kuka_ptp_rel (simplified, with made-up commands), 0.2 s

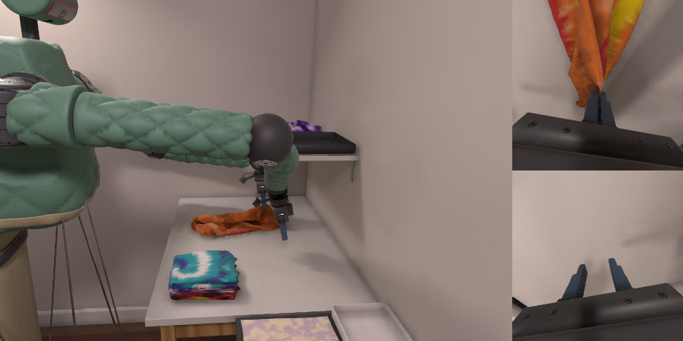R joints 86 8 -117 84 -103 60 -87, 790 140 872, 18 0 -98, 17 99 3, 40. L joints 36 53 -45 95 59 -83 18, 777 431 873, 11 -4 -99, 21 98 -2, 3. Torso joints 823. Base. Camera 443 -1067 1472, 19 94 -27, 98 -19 2

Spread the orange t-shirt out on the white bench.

L: PTP_REL {A1 -0.20, A2 1.16, A3 0.81, A4 -1.85, A5 1.21, A6 2.54, A7 -4.94}
L: GRIP(0.4)
